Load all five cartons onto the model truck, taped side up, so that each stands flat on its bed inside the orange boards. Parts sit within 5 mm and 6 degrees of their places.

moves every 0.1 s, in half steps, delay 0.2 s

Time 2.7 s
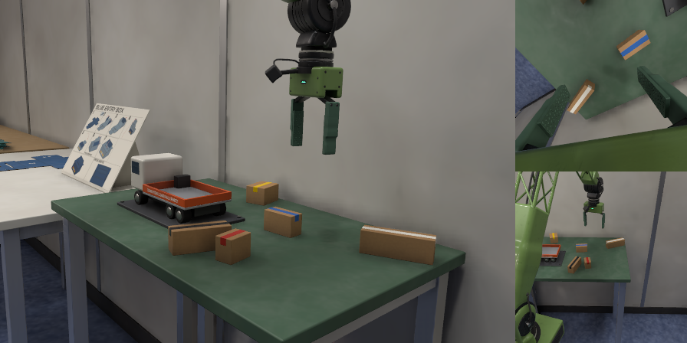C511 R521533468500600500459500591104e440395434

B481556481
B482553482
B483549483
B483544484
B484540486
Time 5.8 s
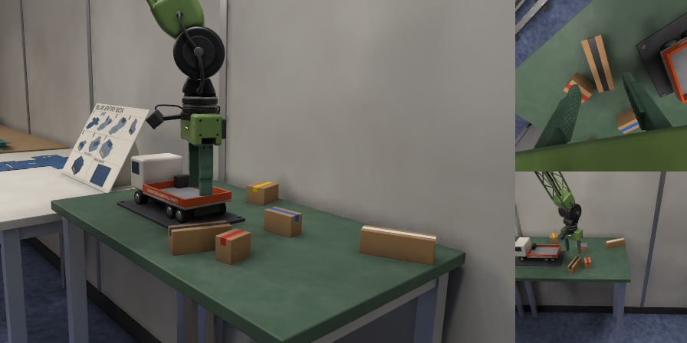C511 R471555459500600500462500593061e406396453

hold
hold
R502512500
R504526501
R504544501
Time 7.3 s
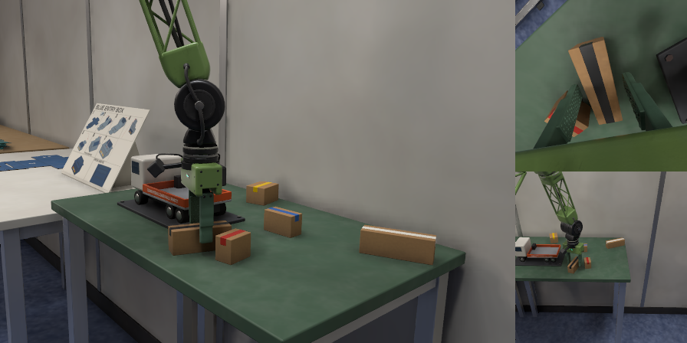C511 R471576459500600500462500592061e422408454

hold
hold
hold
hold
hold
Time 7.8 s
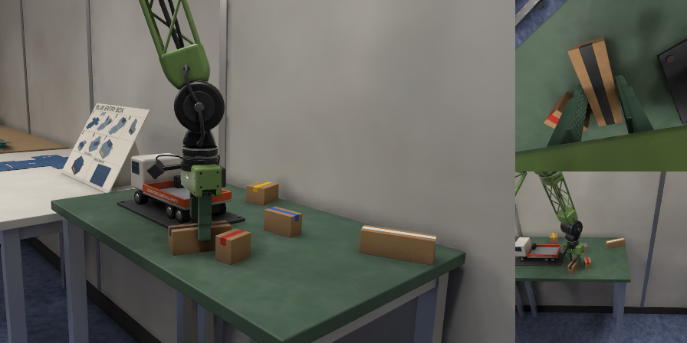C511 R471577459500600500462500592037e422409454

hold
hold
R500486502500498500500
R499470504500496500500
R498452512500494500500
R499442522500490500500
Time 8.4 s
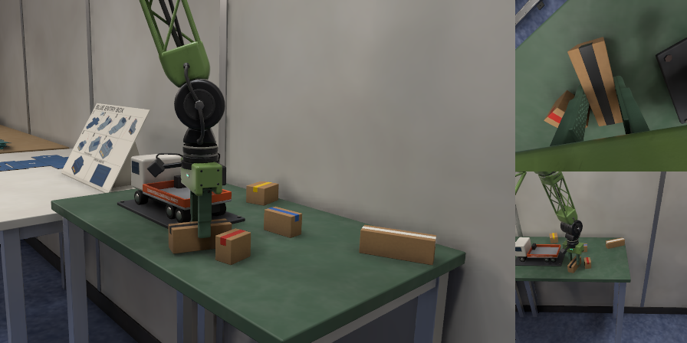C511 R471575459500600500461500592036e421408454

R496436542500486500500
R495434560500486500500
R493444576500486502500
R492456584500484502500
R493470590500484500500
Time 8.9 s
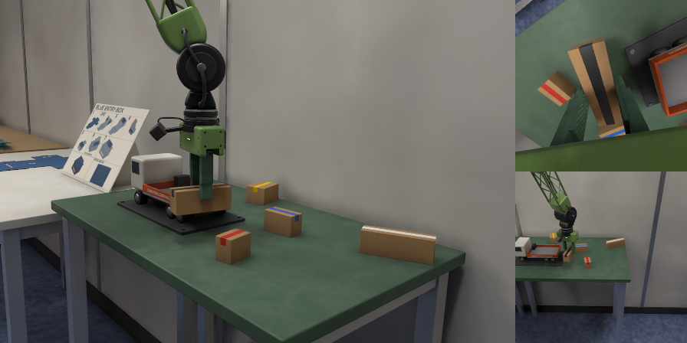C511 R470559470500600500451500587036e410399459

R491480590500484500500
R492494582500486500500
R494504570502488500500
R496512554502490500500
R496518540500492500500
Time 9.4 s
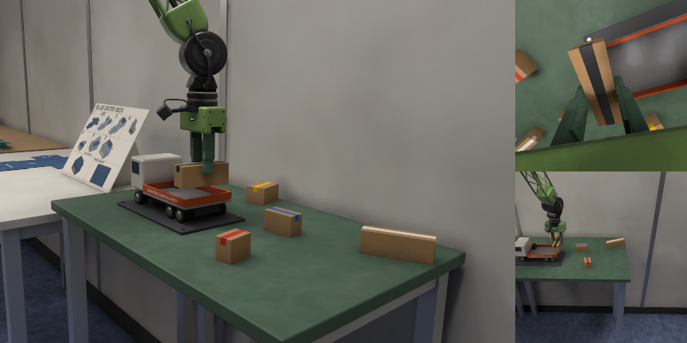C511 R468553493500600499439501579036e403396472

R496520526500494500500
R498516512
R500510502
hold
R500500500
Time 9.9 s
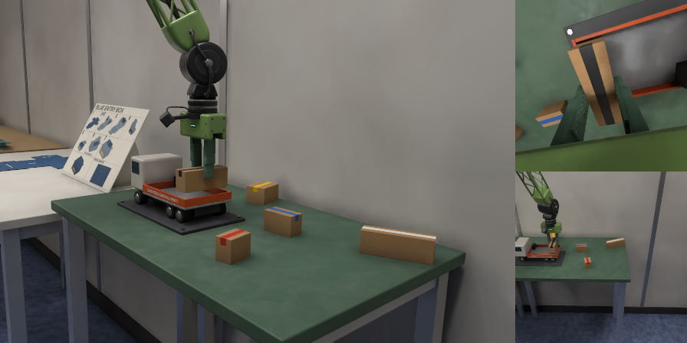C511 R467557500500600500435500576036e405399479

hold
hold
R500504498500498500500
R500508498
R500512498
R500510500502500498500
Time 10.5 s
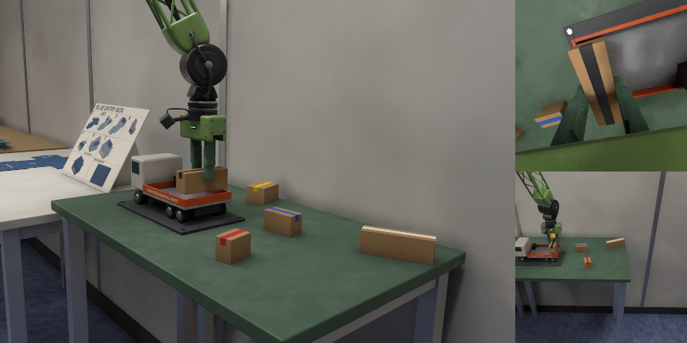C511 R467558500500600500434500575036e406399479

R500510500
R500510498
R502512498
R502510498
R502510498
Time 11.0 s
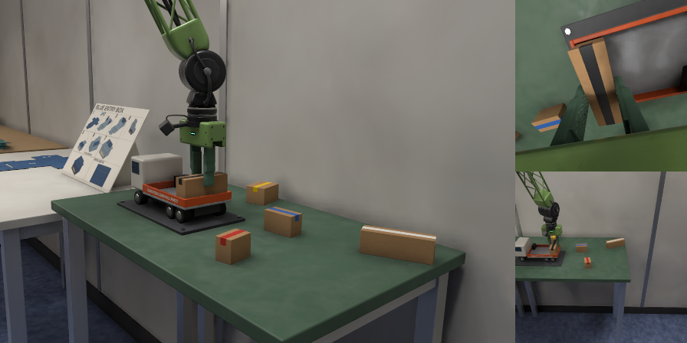C511 R467562500501600501434500575036e407401479

R502510498
R500510498
hold
R500502500
hold
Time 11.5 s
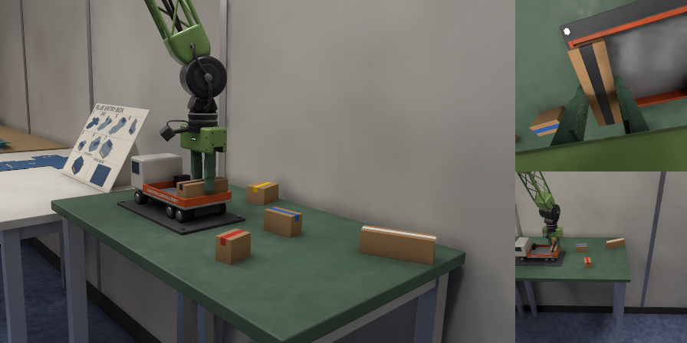C511 R468564500500600501434500575036e410402479

hold
R502500500500500500510
R502500500500500500508
R500500500
hold
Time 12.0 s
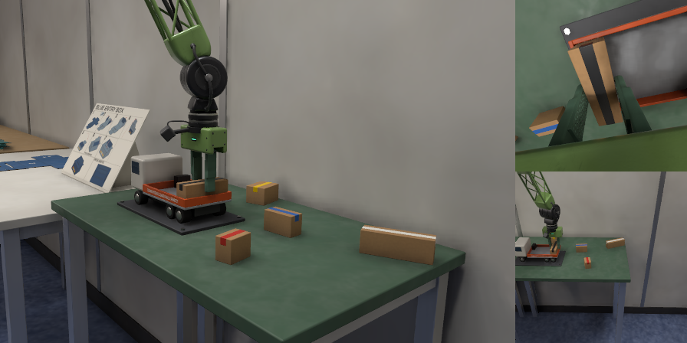C511 R468564500500600500434500575043e410403479

R500496500
R500482500
R500462500
R500446498
R503442494
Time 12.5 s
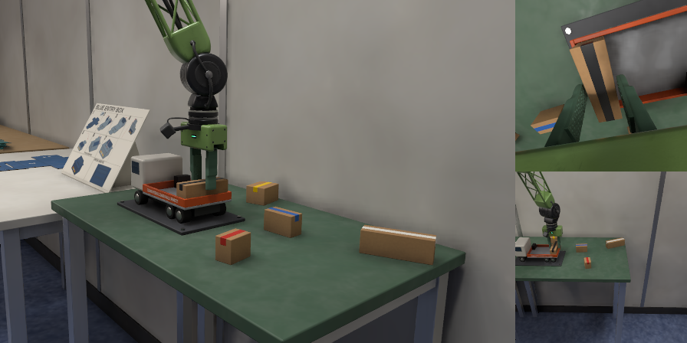C511 R468562500500600501434500575044e409402479

R507452477500496500500
R514466458500494500506
R524484433500492500500
R533498414500492500510
R539512403498490502500
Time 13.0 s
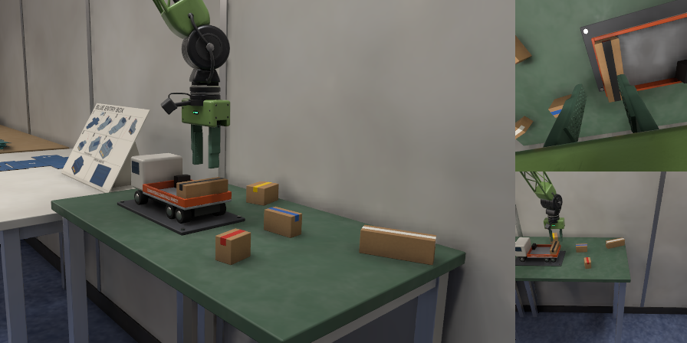C511 R470549493501600501432500573050e401395473

R537520400498490502505
R537528402500490500500
R537530404500490498500
R533532412498490500500
R527532425498490500500
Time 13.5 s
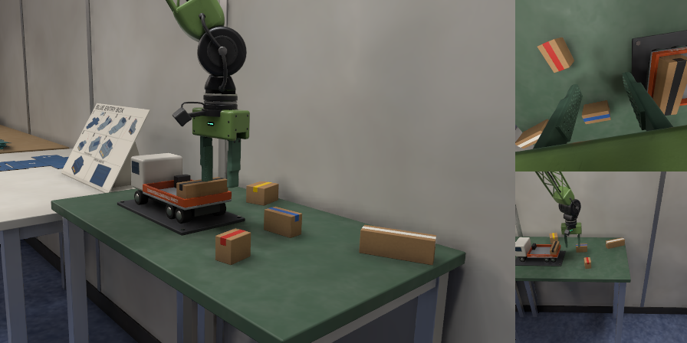C511 R480554467500600501425499567061e409398459

R523528439
R517524452500496500500
R513520470500496500500
R507514483
R501508492498498500500
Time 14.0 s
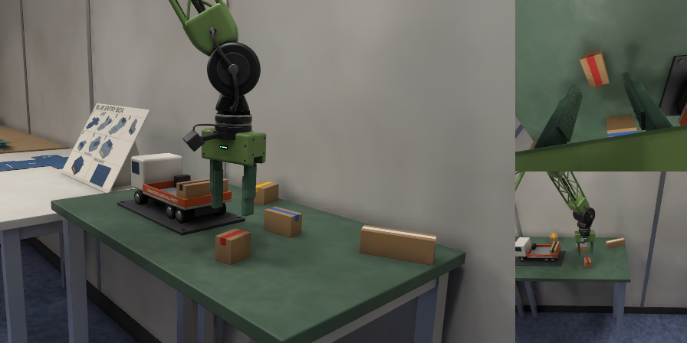C511 R486562449500600501421499561061e418404447

hold
R500500500
hold
R502502500
R502514500
R502526500
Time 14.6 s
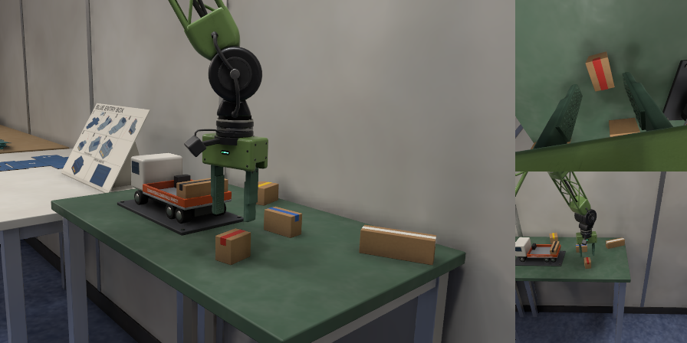C511 R487563448500600500420500560061e419406446

R502536500
R500540500
R498540500
R500536500
R500524500
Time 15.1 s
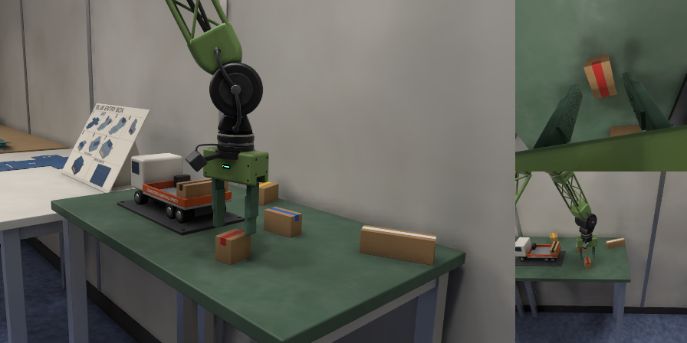C511 R487570448500600500420500560061e424410446

R500518500
hold
hold
R500500500500500500467
R500500500
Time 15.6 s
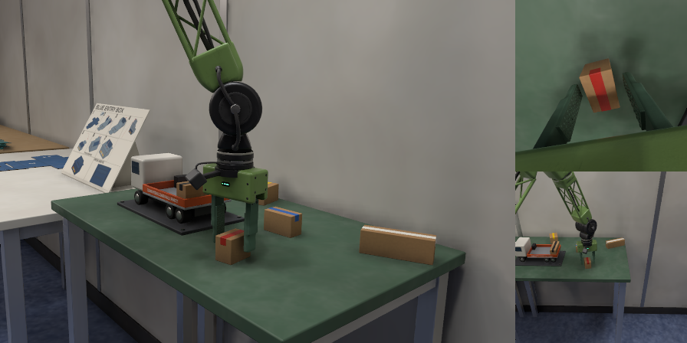C511 R487577448500600500420500560061e428414446

hold
hold
hold
hold
hold
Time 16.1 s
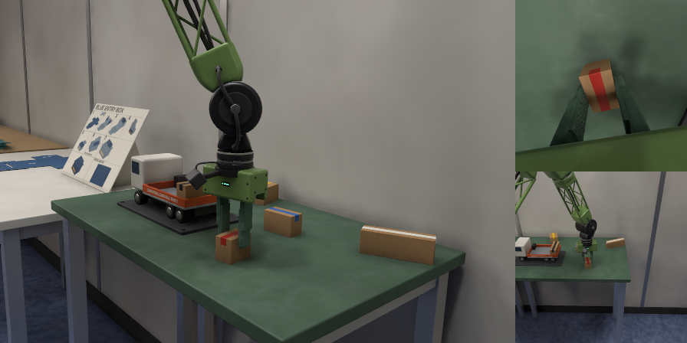C511 R487577448500600500420500560036e428414446

R500500500500500500490
hold
hold
hold
hold
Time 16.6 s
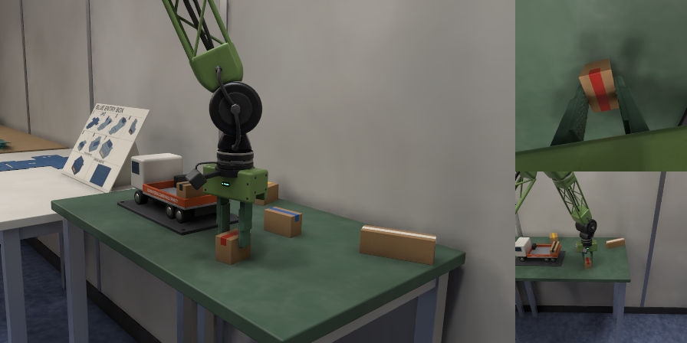C511 R487577448500600500420500560036e428414446

R500484500500508500500
R500468502500518500500
R494450511500526500500
R491442523500532500500
R487440534500534500500
R483448546500536500500
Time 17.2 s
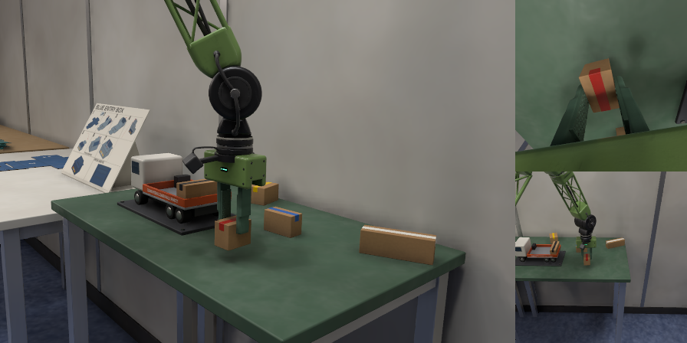C511 R487570449500600500428500569036e424410447

R480456554500538500500
R477458557500538500500
R475464561502536500500
R476470563502536500500
R476472563500536500500
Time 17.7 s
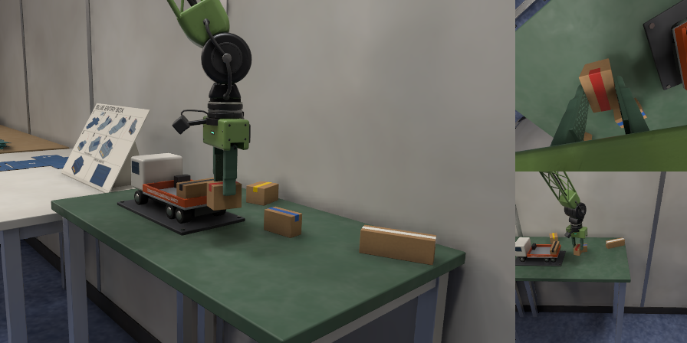C511 R481556463500600500459500591036e413401454

R474474565500536500500
R474478567502538500500
R474480565502538502500
R474484567500536502500
R474486569500536500500
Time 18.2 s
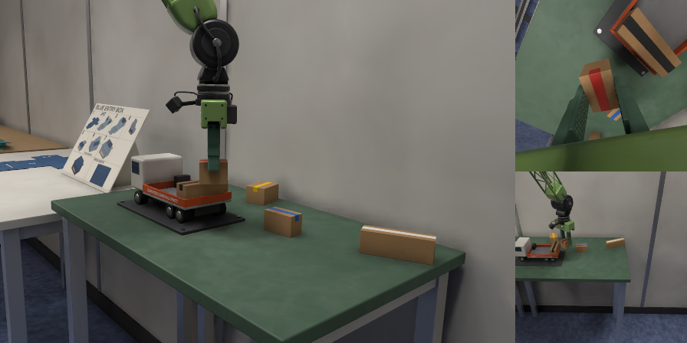C511 R474548481500600500493500600036e404395464

R472488569500538500500
R474490567502538500500
R474494569502536500500
R474496569500536500500
R474500569500536500500
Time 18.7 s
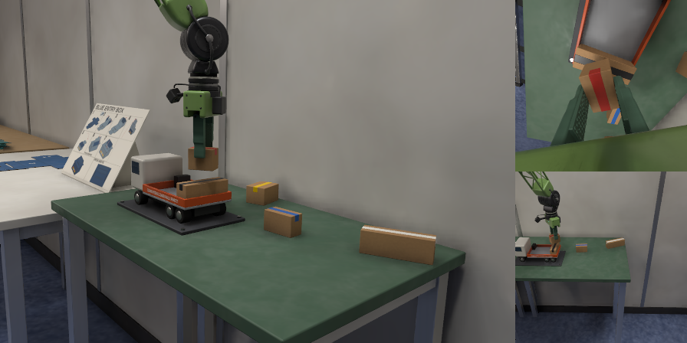C511 R467545499500600500528500596036e398393474

R474504569500538500500
R474512567502538500500
R474520565502536500500
R478526551500532500500
R486532540500528500500
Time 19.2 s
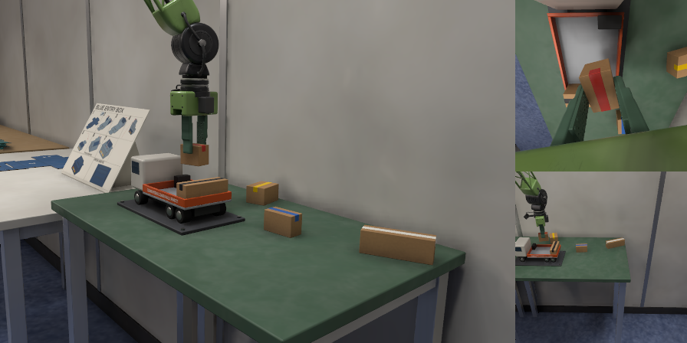C511 R460547518500600500560500580036e394394485

R493532523502520500500
R497526510502514500500
R497512504500508500500
hold
R500500500
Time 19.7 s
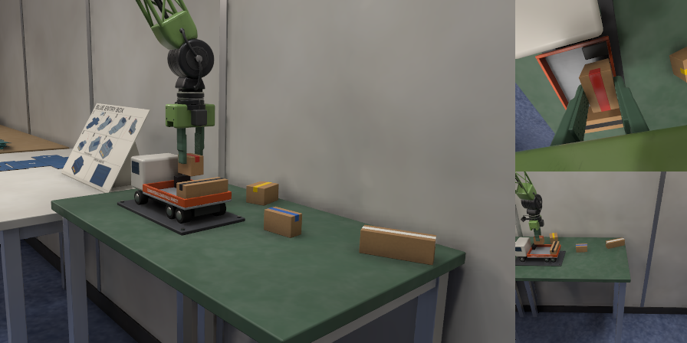C511 R457554525500600500575500566036e397398492

hold
hold
hold
R498506498
R499512496
R498520498
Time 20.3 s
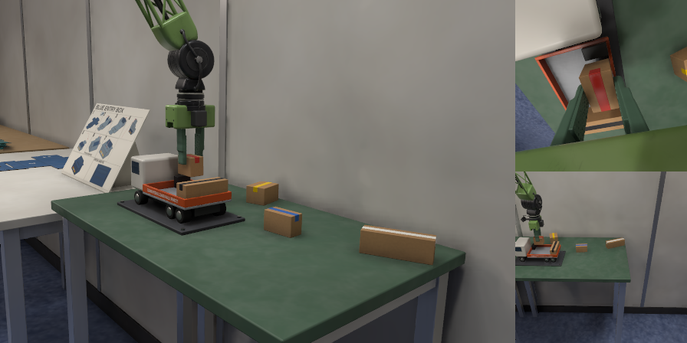C511 R457554525500600500575500566036e397398493

R498524502
R500526502
R500524502
R500520502
R500516502
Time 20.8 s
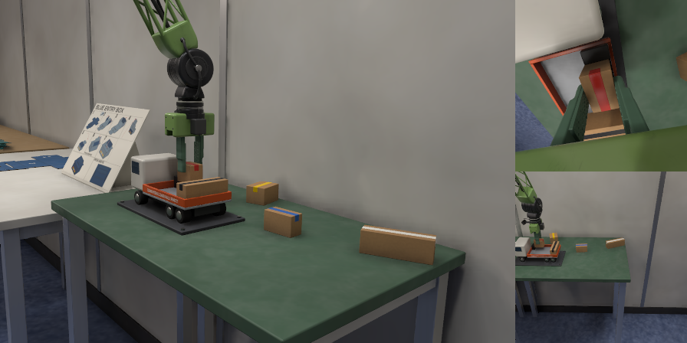C511 R457560525500600500575500566036e400401495

R502512502
R502508502
R500504502
hold
hold
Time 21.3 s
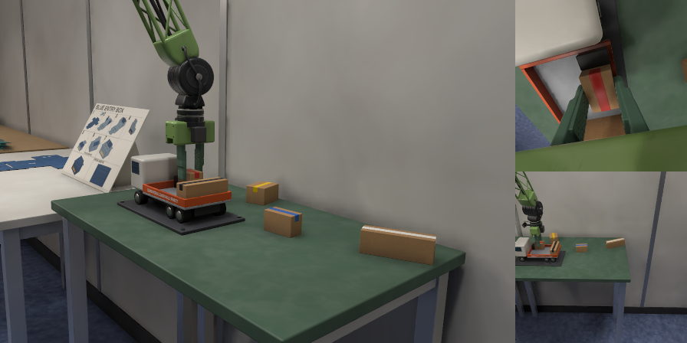C511 R457564526500600500575500566035e403403496

R500500500500500500510
R500500500500500500508
hold
hold
R500492500
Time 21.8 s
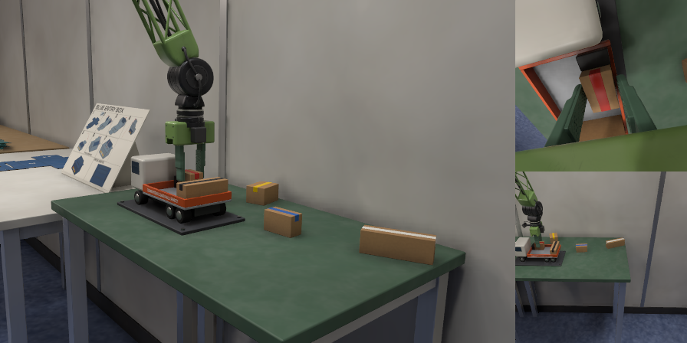C511 R457564526500600500575500566044e403403496

R500478500
R502462500500498500500
R506452503
R521448511500496500503
R543450525500492500500
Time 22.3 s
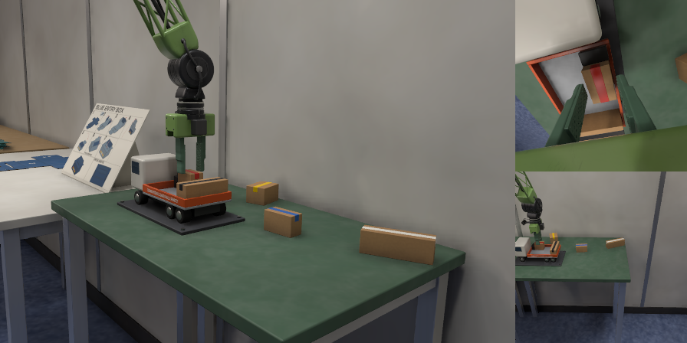C511 R458558526500600500575500567044e400401495

R563462538500488500518
R578472546500488500500
R586484549500488500527
R588494549500486500500
R588506549500486500522
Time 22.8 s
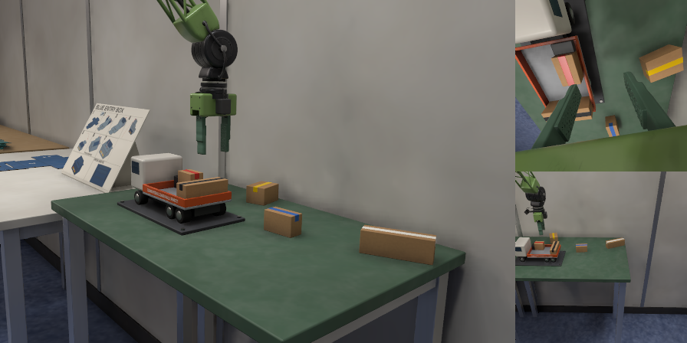C511 R473547535500600500569500573066e400401495

R586516549500486498500
R578528546502488498500
R565536538502490498500
R550542528500490498500
R532546519500492500500
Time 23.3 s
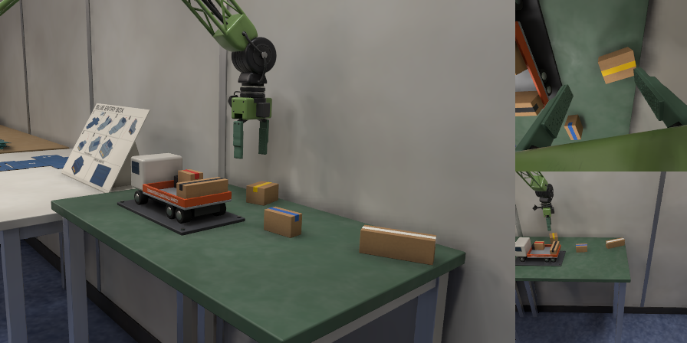C511 R495551547500600500559500581093e414415503

R517538511500494500500
R509530505500496498500
R504518503
R500510500
hold
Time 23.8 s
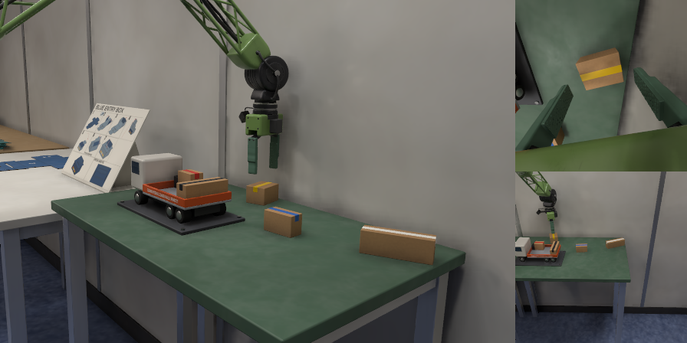C511 R502561551500600500554500584093e422425507

hold
hold
R500512500500498500500
R498524498
R498536498
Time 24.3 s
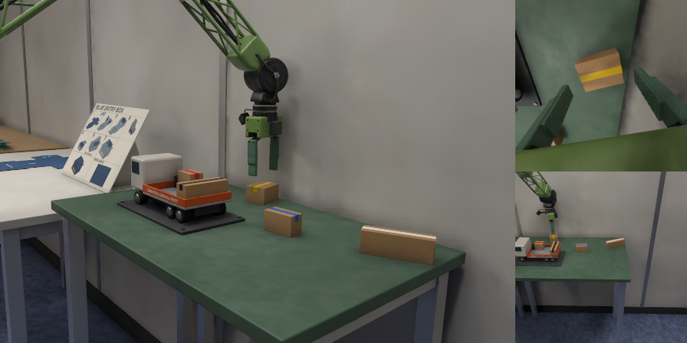C511 R502562551500600500554500584093e423426508

R500538500
R502538500
R500536500
R500526500
R500518502
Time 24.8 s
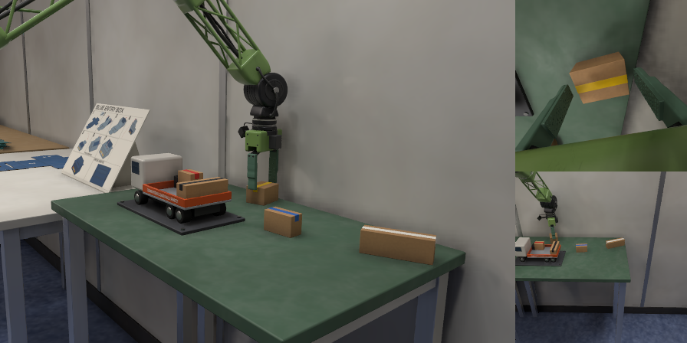C511 R502571551500600500553500585093e426430509

R500508500
hold
R500500500500500500473
hold
hold
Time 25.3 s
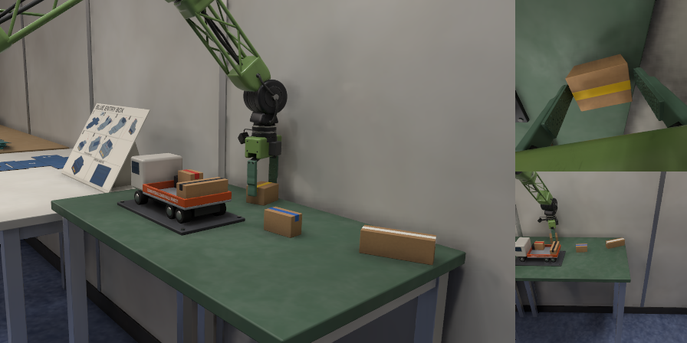C511 R502575551500600500553500585093e427432510

hold
hold
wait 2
R500500500500500500490
hold
hold
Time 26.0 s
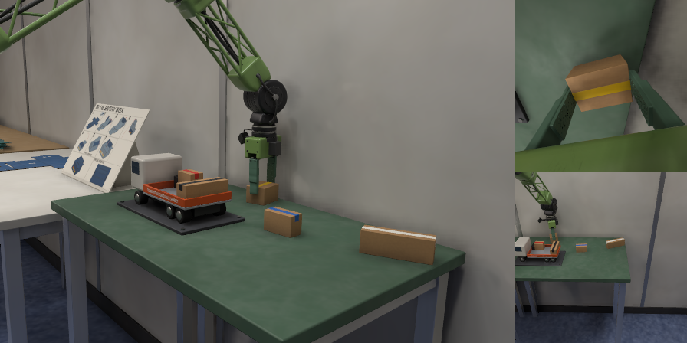C511 R502575551500600500553500585074e427432510

hold
hold
R496486497
R493470493500504500500
R484454483500506500500
R476446474500508500500
